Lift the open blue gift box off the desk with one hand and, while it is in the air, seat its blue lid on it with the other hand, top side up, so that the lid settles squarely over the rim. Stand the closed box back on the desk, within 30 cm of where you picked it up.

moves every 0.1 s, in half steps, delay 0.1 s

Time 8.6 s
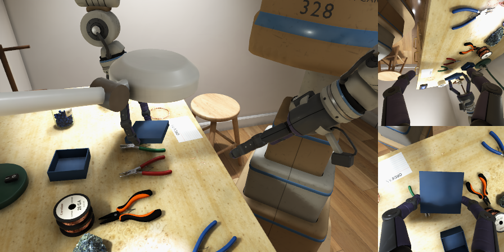C535 R476593376531594487482493402079t500452646i500547646e461510436 L533578345448578533426478436107t500562646i500438646e625513321

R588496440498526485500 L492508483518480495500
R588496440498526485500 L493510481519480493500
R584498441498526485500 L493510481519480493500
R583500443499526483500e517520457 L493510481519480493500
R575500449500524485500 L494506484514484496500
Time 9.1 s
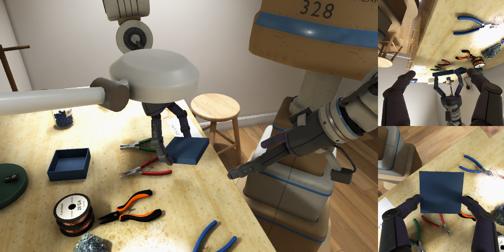C535 R500593358539589478457496410079t500452646i500547646e465516425 L530581339446575537440496420107t500562646i500438646e622518323

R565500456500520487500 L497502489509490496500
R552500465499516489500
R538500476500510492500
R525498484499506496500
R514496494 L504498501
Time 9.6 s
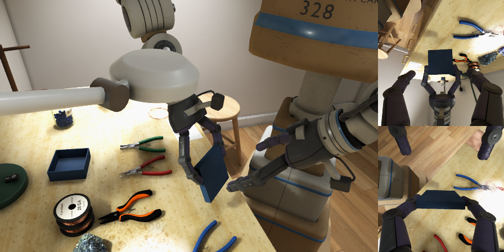C535 R514594348544585472444502417079t500452646i500547646e468520418 L529582337445574538444502417107t500562646i500438646e621518323

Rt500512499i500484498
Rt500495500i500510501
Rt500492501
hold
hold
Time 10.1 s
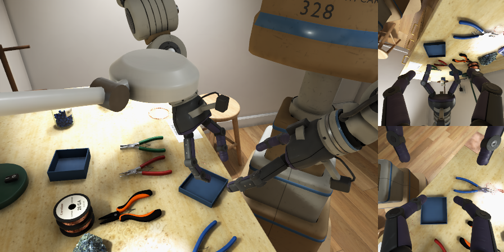C535 R515593348544585471444501417061t500460646i500537646e468520418 L529582337445574538444502417107t500562646i500438646e621518323

R493510517501500498500t500495500i500507500 L501480496496500505500
R482524534500498494500t500483500i500517500 L500462492494502513500
R472534546496496493500t500483500i500518500 L499456489491502518500
R468538547492494491500t500486500 L501464490490504520500
R470534539490494493500 L502474492491504516500
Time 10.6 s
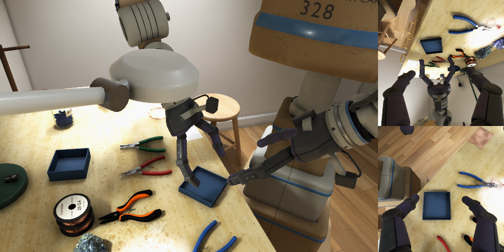C535 R511599354548583471446502416100t500441646i500558647e465524427 L528576335439571535444492418107t500562646i500438646e627517320

R476526531491496495500 L501480496494502513500
R486514519 L501488498496500507500
R495506509i500501500 L502492499499500504500
hold
R503498503500500500500
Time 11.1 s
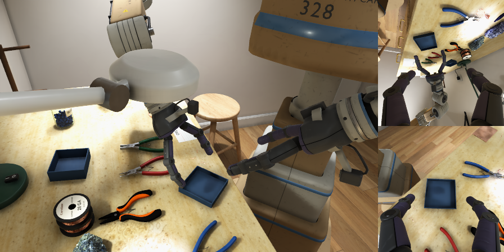C535 R506604360552580468448500415108t500437646i500562646e464526433 L528573334434567533443485419107t500562646i500438646e629518319

hold
R502496501 L503498503
hold
R504500499t500502500i500499500
R509516498t500505500i500493501
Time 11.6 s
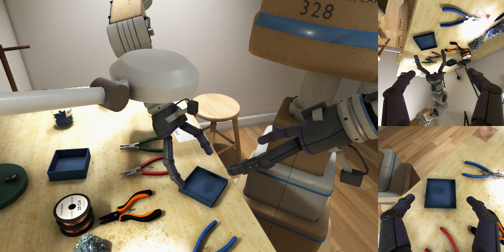C535 R506604360552579468448500415108t500437646i500562647e464526433 L528573334434567534443485419107t500562646i500438646e629518319

R514532496t500503500i500497500
R516538494t500504500i500493501
R515538492498498499500t500500499i500501500
R512532495t500502501i500494501
R509522498t500499500i500502500
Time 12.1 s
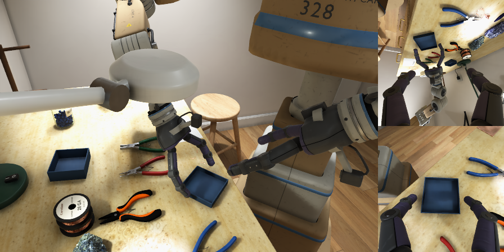C535 R508612358552579468448500414098t500442646i500556647e467531430 L528573334434567534443485419107t500562646i500438646e629518319

R506510502i500502499
Ri500504499
Ri500504499
hold
Rt500507500i500495500
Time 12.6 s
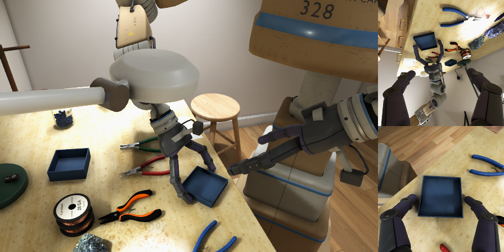C535 R509616358553579468449500414100t500441646i500558647e468533429 L528573334434567534443485419107t500562646i500438646e629518319

R502500501t500513500i500488500
R502502501
Rt500510500i500488500
Ri500494500
Rt500503500i500499500
Rt500499501i500493501
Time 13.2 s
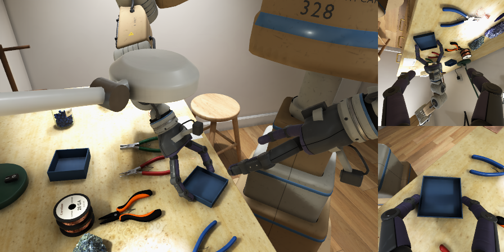C535 R510616358553579468449500414083t500450646i500550646e468533429 L528573334434567534443485419107t500562646i500438646e629518319

Rt500503501i500486500
Rt500507501i500481500
Rt500509500
R503498503t500513500i500480499
R504492501500500500500t500514499 L504496501499502502500
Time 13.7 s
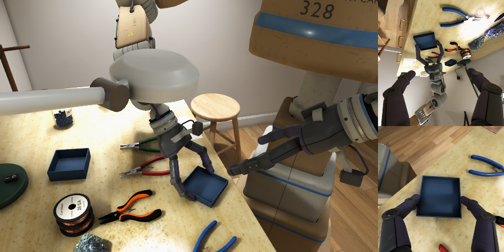C535 R509616357553579468448500414080t500449646i500546646e468533429 L528573334434567534443485419107t500562646i500438646e629518319

R502470499 L502490499493502508500
R503446497498500499500e489470503 L501482496489504518500
R503430497493502494500 L502476494485506523500
R501424496487506488500 L502476492482506526500
R500424494480510482500 L500478494480506527500
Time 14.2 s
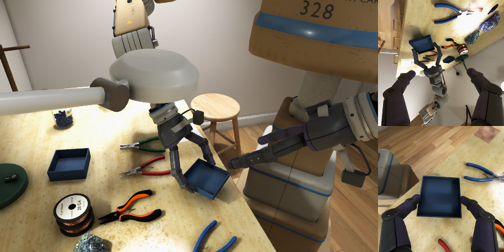C535 R510607357554577466448499415079t500450646i500546647e465528431 L528570333428562531443474422107t500562646i500438646e633519318

R501426490475510478500 L500478494479506529500
R500432487474512476500 L500478494477506529500
R500436485474512476500 L502482492477504529500
R501442484474512476500 L502484494477504529500
R501446482474512476500 L502486494477504529500
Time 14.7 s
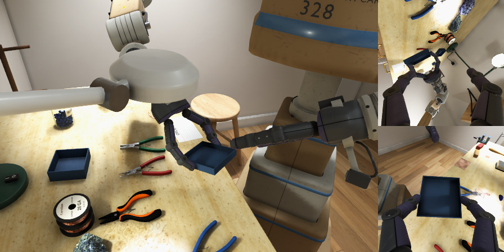C535 R509587353562555445438492422079t500450646i500546647e462527446 L527564330415547523451443434107t500562646i500438646e643525317

R501452482472512475500 L500486494477504529500
R501454482472510475500 L500488494477504529500
R502456480474510476500 L500488494477504529500
R502458478474512476500 L500488494477502529500
R502462478472512475500 L502490494477502529500
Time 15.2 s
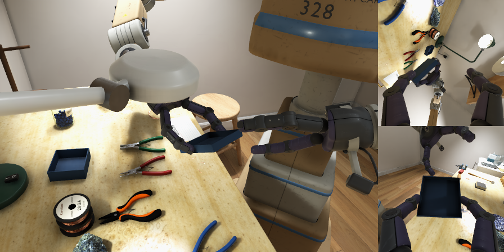C535 R509576348565529430430489430079t500450646i500546647e464531451 L526561329407531519464422448107t500562646i500438646e647531318

R500464477472512475500e514534494 L502492494477502529500
R500466477472510475500 L500492494477502529500
R503470476474510476500 L500494494477500529500
R503472474474510474500 L499494496476500531500
R503474474474512476500 L497494495478502531500
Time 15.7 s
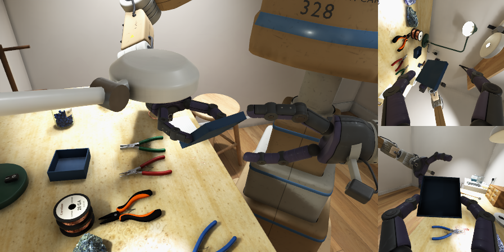C535 R508566341561498421421490440079t500450646i500546647e467540450 L525559327402510517485407467107t500562646i500438646e649538321

R502476473474510476500 L497496495481502530500
R502478473476510476500 L500498494481500528500
R504482472475510478500 L501496496485500523500
R503486474476508481500 L502496499492500514500
R504488472482506484500 L502498501
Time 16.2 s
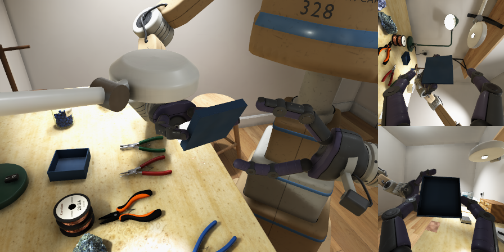C535 R508560333549465420414495449079t500450646i500546647e480557441 L524558325402488518509402485107t500562646i500438646e645546326

R503492474489506488500 L502498501499500502500
R503494484493504494500
R502496492497502497500
hold
R502496501
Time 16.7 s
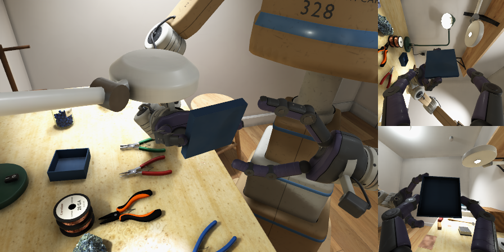C535 R508559328544455422412497452079t500450646i500546647e485561437 L524558325403486518511402485107t500562646i500438646e645547326

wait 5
R501496502
hold
hold
R502498501
hold
L493496502t500496500i500504501
L476492505502500501500t500490501i500513502
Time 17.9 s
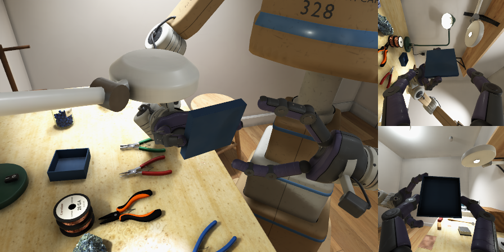C535 R507559328544455422412497452079t500450646i500546647e485561437 L524558325403486518511402485107t500562646i500438646e645547326

L460488509t500495501i500505501
L455490510502500499500t500491501i500513501
L462490510t500504499i500495499
L471490508502500501500
L482492505
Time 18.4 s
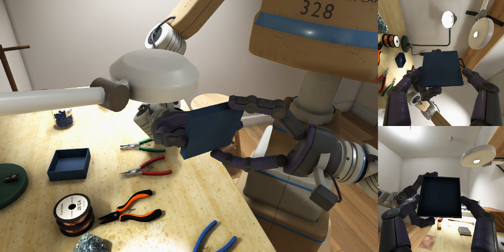C535 R507559328544455422412498452079t500450646i500546647e485561437 L513557327403486518511402483091t500555647i500447648e634546329

hold
hold
hold
Lt500485500i500511499
Li500511500
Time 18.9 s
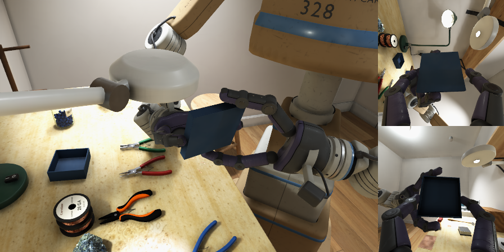C535 R507559328544455422412497452079t500450646i500546647e485561437 L512556327403486518511402483096t500556646i500443647e633546329

Li500511500
Lt500507500i500501500
Lt500504500i500507500
Lt500498501i500513500
Lt500491500i500519499
hold
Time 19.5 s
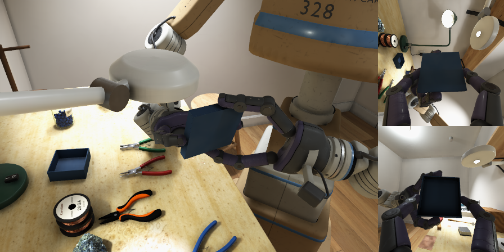C535 R507558328544455422412498452079t500450646i500546647e485561437 L512556327403486518511402483080t500550646i500453647e633546329

Lt500488499i500520498
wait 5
L502494501
hold
hold
hold
Rt500506500i500490499
Rt500501500i500500501
Rt500498500i500502500
Rt500496500i500504500
Rt500490500i500510500
Rt500489500i500513500
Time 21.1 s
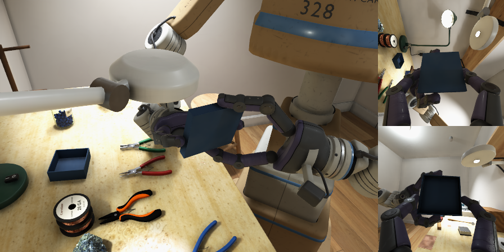C535 R507559328544455422412498452086t500447646i500550647e485561437 L511556327403486518511402483079t500549646i500453646e633546329

Rt500494500i500509500 L504498501
hold
hold
hold
R495502511498500501500
R480514527493500504500
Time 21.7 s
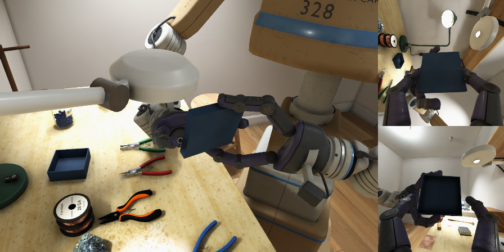C535 R507559329544455422412497452104t500439646i500560647e485561437 L511556327403486518511402483079t500550646i500454646e633546329

R462526543492506506500
R450530550493516504500
R446526551496524501500
R449522546499532496500
R451520540504536493500e514514546
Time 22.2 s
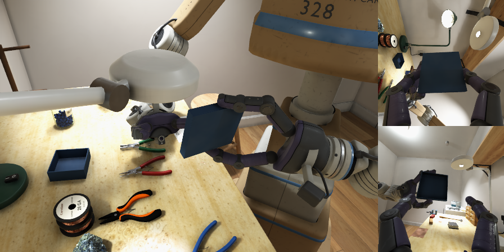C535 R495566340535452419407493464104t500439646i500560647e487563444 L511556327403486518511402483079t500550646i500454646e633546329

R454518537505538491500e513512541
R454516537505538491500
R455516533505538489500
R456514531508538488500
R456514529508538488500
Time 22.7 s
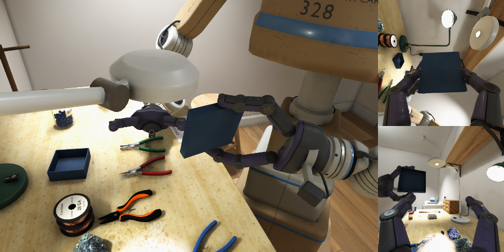C535 R481571348503455411400502496104t500439646i500560647e490566456 L511556327403486518511402483079t500550646i500454646e633546329

R456516529510538488500
R459516528510536488500
R461516526510536488500
R460514524512536489500
R462516522512536487500
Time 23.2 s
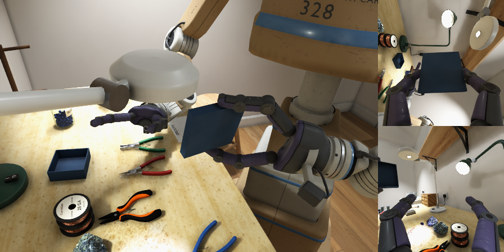C535 R468577356466467412406512532104t500439646i500560647e496569464 L511556327403486518511402483079t500550646i500454646e633546329

R462516522512536487500
R464518523513534485500
R465516521515534486500
R465518519515534486500e517510486
R466518517515534486500
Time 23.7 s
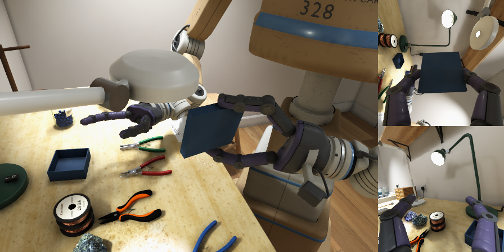C535 R457583362437483424423517561104t500439646i500560647e501572464 L511556327403486518511402483079t500550646i500454646e633546329

R468520516515532486500
R470522516517532486500
R472524517519532485500
R473524515519532485500
R475528514519532485500
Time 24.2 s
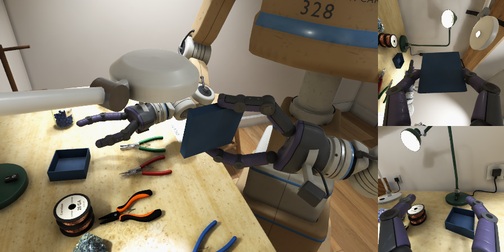C535 R448589366418501442443515581104t500439646i500560647e506574460 L511556327403486518511402483079t500550646i500454646e633546329

R478530512519532485500
R480534511521530485500
R483538510522530483500
R490538507521524485500
R496536505516516488500e512498453
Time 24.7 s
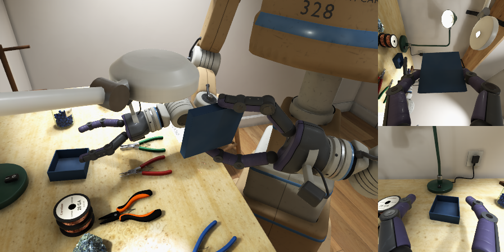C535 R442600369408521467468506595104t500439646i500560647e513577446 L511556327403486518511402483079t500550646i500454646e633546329

R498530506511510491500e505498468
R501516504506506495500e501498482
hold
hold
R502496501
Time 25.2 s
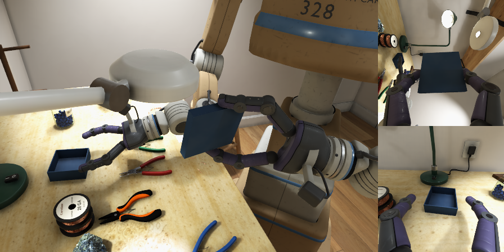C535 R442605370407528475475500597104t500439646i500560647e515577440 L511556327403486518511402483079t500550646i500454646e633546329

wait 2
R496516499t500504500i500496500
R490534499
R487542500501500498500t500502500i500501500
R490538499t500505501i500496501
R492530500t500501500i500499500
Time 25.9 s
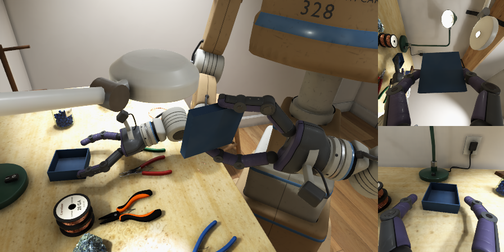C535 R439613370407528476475500597099t500442646i500558647e515577437 L511556327403486518511402483079t500550646i500454646e633546329

R494520500t500502500i500494500
R498508501t500506500i500488500
Rt500501500i500499500
Rt500498499i500504499
R502498501
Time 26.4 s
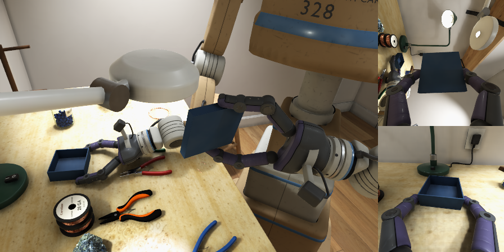C535 R438617370407528475474500597085t500448646i500549647e516577435 L511556327403486518511402483079t500550646i500454646e633546329

Rt500497500
hold
Rt500508500i500494500
Rt500514500i500488500
R501498502i500488500
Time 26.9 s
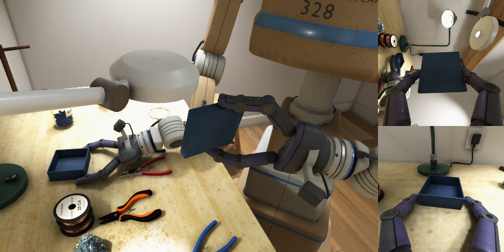C535 R438617370407528475474500597089t500447646i500553646e516577435 L511556327403486518511402483079t500550646i500454646e633546329

Ri500489500
Rt500494500i500497500
R502498501t500499500i500490500
Rt500505500i500484499
Rt500508500i500483499
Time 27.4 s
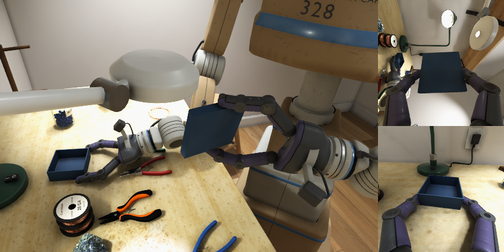C535 R438617370407528476475500597077t500451646i500545646e516577435 L512556327403486518511402483079t500550646i500454646e633546329

Rt500513499i500481498
R502494501
R505474497i500481498
R509450496 L503498503496500499500
R517436490502498501500 L502500509485498494500
R523434486504494501500e490498507 L500502513476498491500
